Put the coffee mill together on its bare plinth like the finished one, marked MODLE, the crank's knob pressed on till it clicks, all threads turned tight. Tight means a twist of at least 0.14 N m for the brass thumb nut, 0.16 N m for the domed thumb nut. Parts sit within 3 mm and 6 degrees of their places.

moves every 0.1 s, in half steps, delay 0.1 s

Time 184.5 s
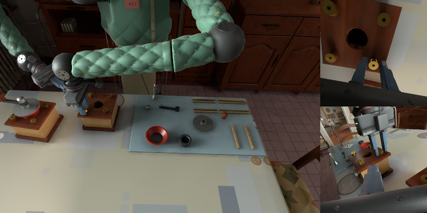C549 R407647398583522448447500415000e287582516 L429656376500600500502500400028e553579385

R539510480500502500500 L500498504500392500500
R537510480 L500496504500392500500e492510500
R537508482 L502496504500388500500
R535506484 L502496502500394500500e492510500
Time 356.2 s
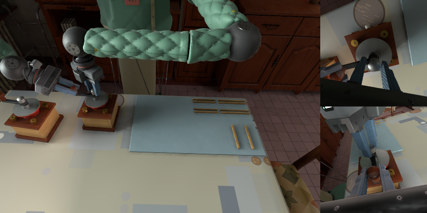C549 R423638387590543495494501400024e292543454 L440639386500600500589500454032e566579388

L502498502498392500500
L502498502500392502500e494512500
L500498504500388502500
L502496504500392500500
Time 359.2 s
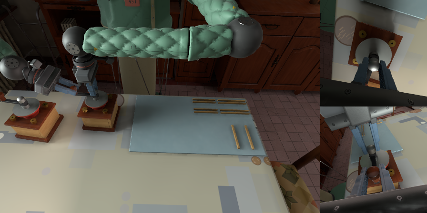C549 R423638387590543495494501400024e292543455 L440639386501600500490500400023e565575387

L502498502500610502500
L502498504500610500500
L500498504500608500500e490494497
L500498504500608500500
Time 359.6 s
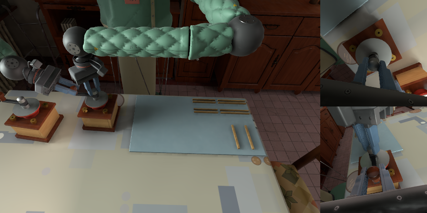C549 R423638387590543495494501400024e292543454 L440639386500600500420500440023e566574387

L500498504500610500500
L500498502500608500500
L502498502500612502500e498500500
L502498502500610502500
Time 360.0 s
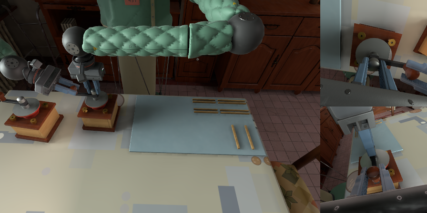C549 R423638387590543495494501400024e292543454 L440639386501600500402501519023e565572387

L502498504500608502500
L500498504500610500500
L500498504500610500500e492498498
L500498502500604500500
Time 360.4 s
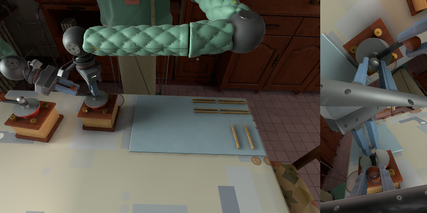C549 R423638387590543495494501400024e292543454 L440639386501600499447501585023e565571387

L502498502500564502500
L502498502500524502500
hold
hold
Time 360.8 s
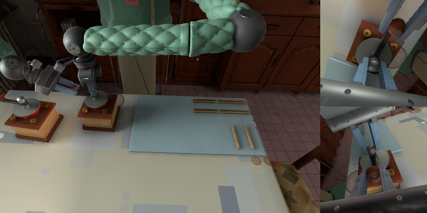C549 R423638387590543495494501400024e292543454 L440639386500600500483500599023e566570387

L502498504500454500510
L502498504500408500508e492504498
L500498502500390500500
L500498502500392500500
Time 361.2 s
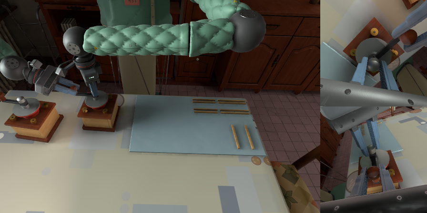C549 R423638387590543495494501400024e292543454 L440639386500600500442500582033e565570387

L502496502500392500500
L502496502500392502500e496506498
L502496502500388502500
L502496504500388500500
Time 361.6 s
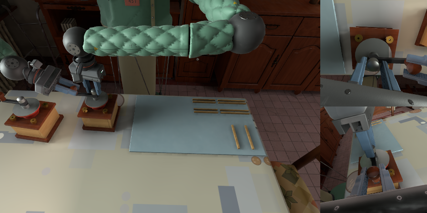C549 R423638387590543495494501400024e292543455 L440639385500600500401500513031e566571387

L502496504500390500500
L500498502500392500500
L502498502500394500500
L502498502500390500500e492508500
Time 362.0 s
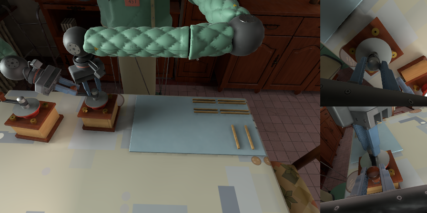C549 R423638387590543495494501400024e292543455 L440639386500600500423500436031e566574387

L502498502500392500500
L500498502500390500500
L502500504500392500500e492516498
L502494502500392500500
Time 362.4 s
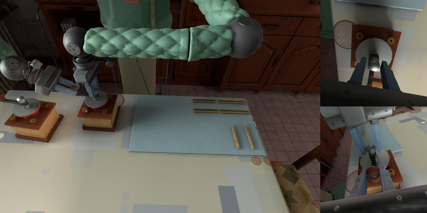C549 R423638387590543495494501400024e292543454 L440639386500600500496500400031e566576387

L502496502500392500500
L502496502500390500500
L502498504500390500500e494512500
L500496502500392500500
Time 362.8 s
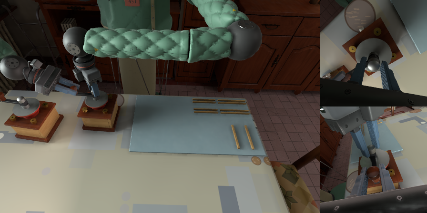C549 R424638387590543495494501400024e292543455 L440639386500600500570500429031e566578387

L500496502500390500500
L502500504500390502500
L502498502498392502500e496512500
L502498502500392500500
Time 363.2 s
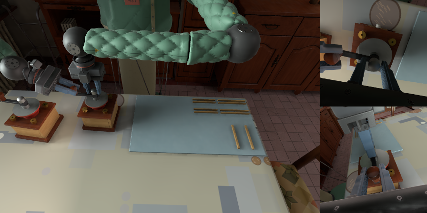C549 R423638387590543495494501400024e292543454 L440639386500600500600500504031e566580388

L502496502500392500500
L502496502500392500500
L500496504500390500500e492514500
L500498504500398500500
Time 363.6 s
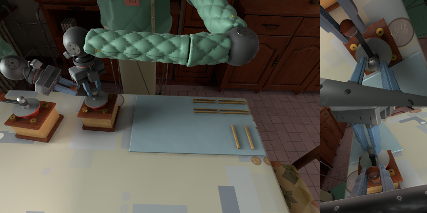C549 R423638387590543495494501400024e292543455 L440639386500600500566500575031e566583388

L502498502500436500500
L502498502500480500500
hold
hold
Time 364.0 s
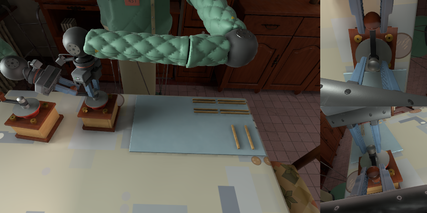C549 R423638387590543495494501400024e292543454 L440639386500600500531500595031e566585388

L502496502498546500487
L502496502500592500500
L502498502500608500500e494486498
L502498502500610500500
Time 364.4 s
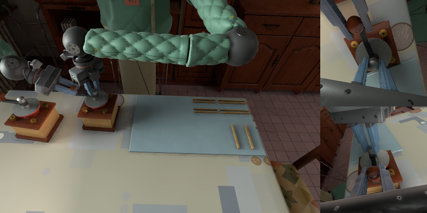C549 R423638387590543495494501400024e292543454 L440639386500600500569500572023e566583388

L502498502500610500500
L502498502500608500495
L500498502500608500500e494488498
L500498502500610500500
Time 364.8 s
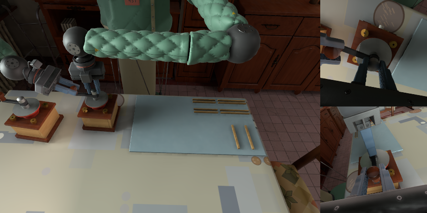C549 R423638387590543495494501400024e292543454 L440639386500600500600500498023e566581388

L500498502500608500500
L500498504500608500500
L500498504498610500500e494490498
L502498502500608502500
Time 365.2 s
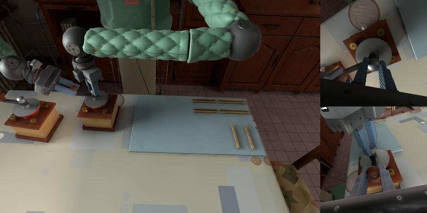C549 R423638387590543495494501400024e292543454 L440639386500600500566500425023e566578387

L502498502500608500500
L500498502500610500500e492492498
L500498504500610500500
L500498504498608500500
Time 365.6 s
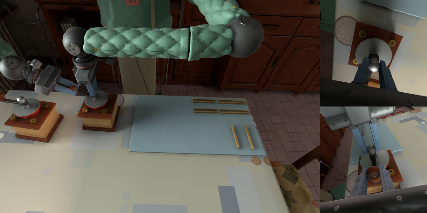C549 R423638387590543495494501400024e292543455 L440639385500600500489500401023e566575387

L500498504498610500500e494496500
L500498502500610500500
L500498502500608500500
L502498504500610502500
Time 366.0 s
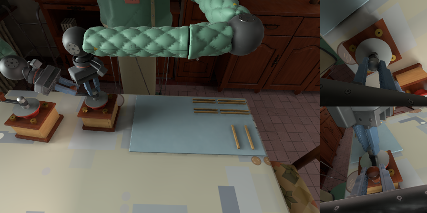C549 R423638387590543495494501400024e292542454 L440639385501600500420500440023e565573387

L502498504500610502500e496498498
L502498502500610500500
L500498502500612500500
L500498502500608500500e494496498
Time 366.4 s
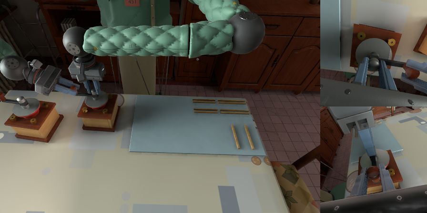C549 R423638387590543495494501400024e292543455 L440639386500600500402500519023e565572387

L502498504500610502500
L502498504500608502500
L502498504500610500500e494502498
L500498504500600500500
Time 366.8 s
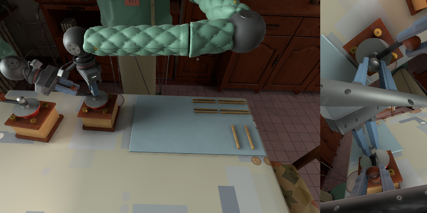C549 R424638387590543495494501400024e292543455 L440639386500600499447501585023e566571387

L500498502500564500500
L502498502
hold
hold
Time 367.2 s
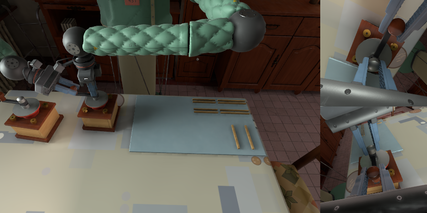C549 R423638387590543495494501400024e292543454 L440639386500600499483501599023e565570387

L502498502500456500510
L502498502500412500509e494506498
L502498504500396500500
L502498504500394500500
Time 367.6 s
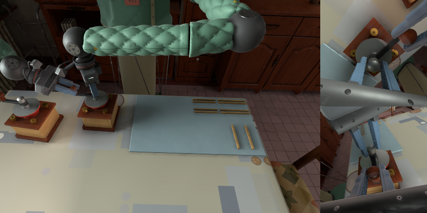C549 R423638387590543495494501400024e292543454 L440639385500600500445500583032e565570387

L500498502500392502500e494508498
L500496502500394502500
L502496502500394500500
L502496502500392500500
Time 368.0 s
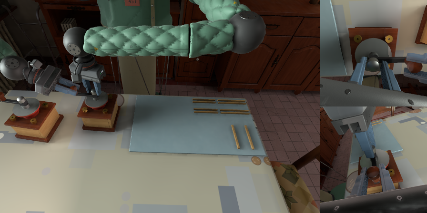C549 R423638387590543495494501400024e292543455 L440639386500600500402500518032e566571387

L502498502500396500500
L502498504500394500500e492508500
L502496502500394500500
L500496502500396500500
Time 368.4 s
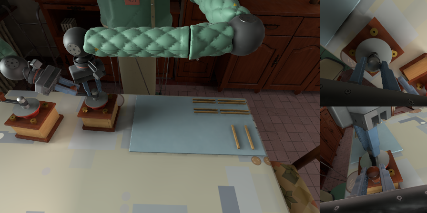C549 R423637387590543495494501400024e292543454 L440639386500600500419500442032e566573387

L502500504500394500500e492516498
L502496502500396500500
L502496502500394500500
L500494502500394500500
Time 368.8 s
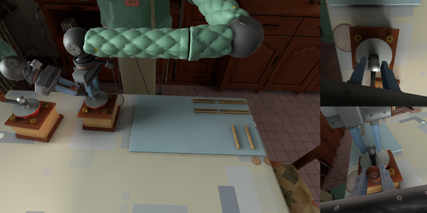C549 R423638387590543495494501400024e292543455 L440639386500600500485500401032e566575387

L500500504500394500500e492510500
L502498502500396500500
L502498502500396500500
L502500504500394500500e496518498
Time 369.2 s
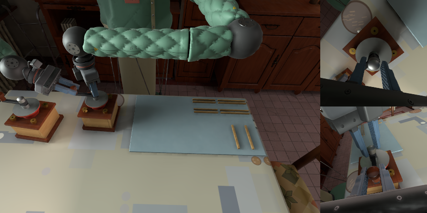C549 R423638387590543495494501400024e292542454 L440639385500600500560500420032e566576387

L502496502500394500500
L502496502500396500500
L502494502500396502500
L502498504500400500500e494510500
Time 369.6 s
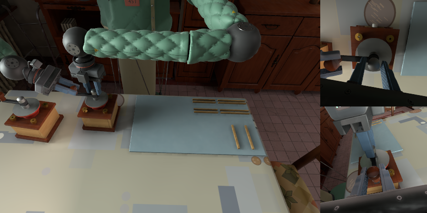C549 R423638387590543495494501400024e292543455 L440639386500600500599500487032e566579387

L500498502500436500500
hold
hold
hold
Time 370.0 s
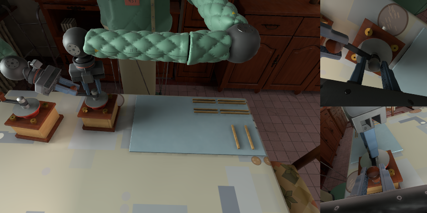C549 R423638387590543495494501400024e292543454 L440639386500600500597500525032e566580388

L504496504498528500479
L502496504498554500500
L502498502500564500500
L500498502500564500500
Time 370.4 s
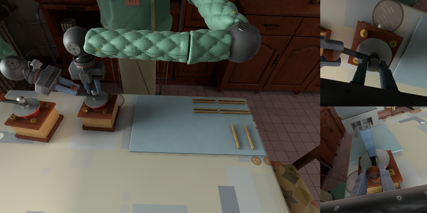C549 R423638387590543495494501400024e292543454 L440639386500600500600500499023e566580388

L502498502500566500500
L502498502500566500500
L500498502500566500500e492490498
L500498502500566500500
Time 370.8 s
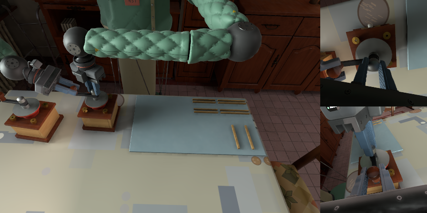C549 R423638387590543495494501400024e292543454 L440639386500600500587500451023e566579388

L500498502500564500500
L500498502498564500500
L500498504498564500500
L502498504500566502500
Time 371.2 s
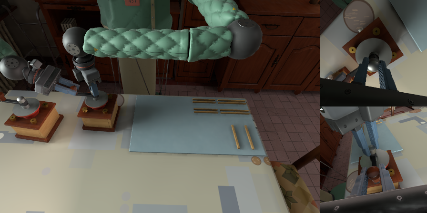C549 R423638387590543495494501400024e292543455 L440639386501600500554500416023e566577387

L502498502500566502500
L500498502500564500500e494494498
L500498502500564500500
L500498504498564500500
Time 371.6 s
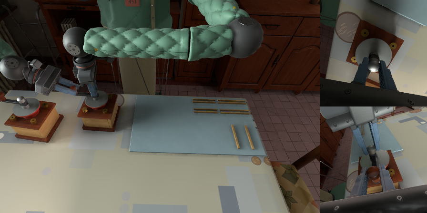C549 R423638387590543495494501400024e292543455 L440639385500600500507500400023e566575387

L500498504498566502500
L500498502500566502500
L500498502500564500500e494498500
L500498502500564500500
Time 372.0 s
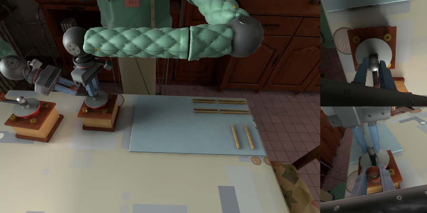C549 R423638387590543495494501400024e292543455 L440639386500600500459500409023e566575387

L500498502500566502500
L502498504500564502500
L502498504498564500500
L502498502500566500500e494494498
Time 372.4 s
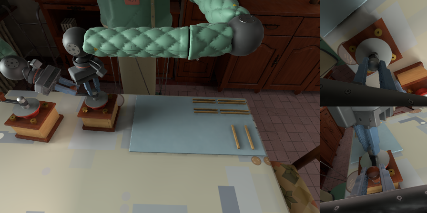C549 R423638387590543495494501400024e292543454 L440639386500600500421500439023e566574387

L502498502500566502500
L502498504500566502500
L502498502500566502500
L502498502500562500500
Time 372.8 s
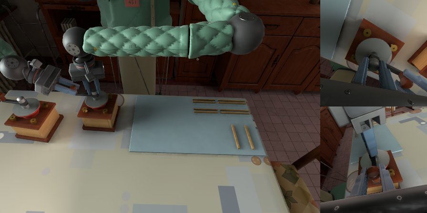C549 R423638387590543495494501400024e292543455 L440639386500600500401500484023e565572387

L502498504498548502500e494498502
L502498504498530502500
L502498502500524502500
L502498502500522500500
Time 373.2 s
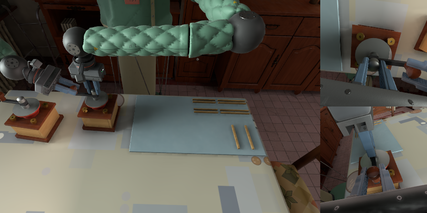C549 R423637387590543495494501400024e292543454 L440639386500600500401500516023e565571387

L502498502500522502500
L502498504500522502500
L502498504500522502500
L502498504500522502500
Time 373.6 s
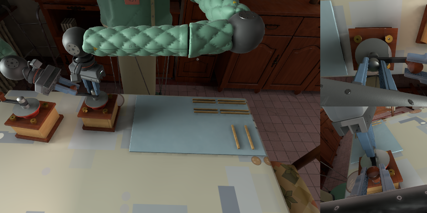C549 R423637387590543495494501400024e292543454 L440639386501600500405501532023e565571387

L502498502500522502500
L502498502500522502500
L502498504500522502500
L504498504500522500500
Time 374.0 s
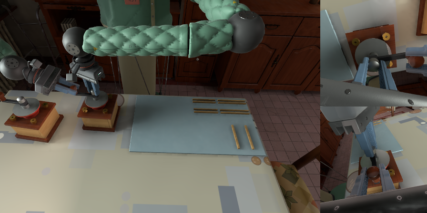C549 R423637387590543495494501400024e292543454 L440639385500600500412501547023e565571387

R502498502500500500500 L502498502500500500500
hold
hold
R502496504
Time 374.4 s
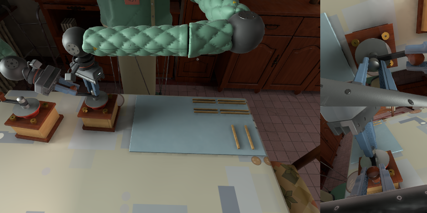C549 R423638387590543495494501400024e292543454 L440639385501600499413501550023e565571387

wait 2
L502498502500504500500
L502498502500514500500
L502498502500522500500
L502498504500524500500
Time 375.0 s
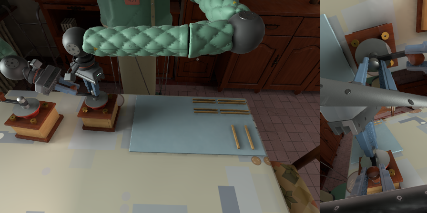C549 R424637387590543495494502400024e292543454 L440639385500600500415500553023e565571387

L502498504500518500500
hold
hold
R504498500498500500526 L504498504500498500500
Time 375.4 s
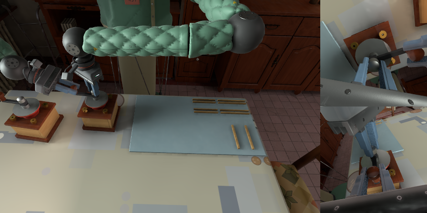C549 R424637387590543495494502400024e292542454 L440639385500600500422500562023e565571387

R506498500 L508498504500494500500
R506498502 L508498504500494502500
L506498502
hold
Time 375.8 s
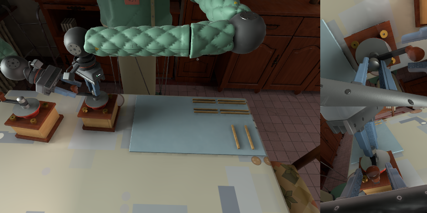C549 R424638387590543495494501400050e292543454 L440639386499600500420500560023e567572387

hold
L500498502
L498498502
L498498502
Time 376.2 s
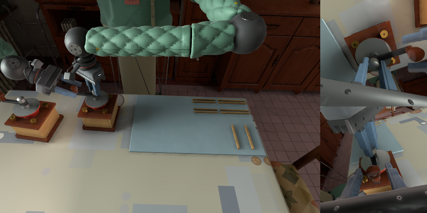C549 R424638387590543495494501400050e292543454 L440639386499600500420500560023e567572387

hold
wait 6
L500496502500500502527
hold
hold
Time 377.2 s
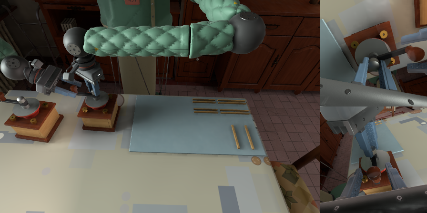C549 R424638387590543495494501400050e292543454 L440639385500600500420500560031e566572387

L502498504
hold
hold
R492492504 L500486502
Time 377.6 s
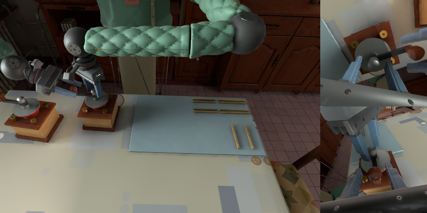C549 R424638387590543495494501400050e292543454 L440639386499600500420499560050e566572387

R476484505 L500466502498502500500
R460476506 L502440502
R446470507 L502416504e498458500
R442464507 L502410504e496450502
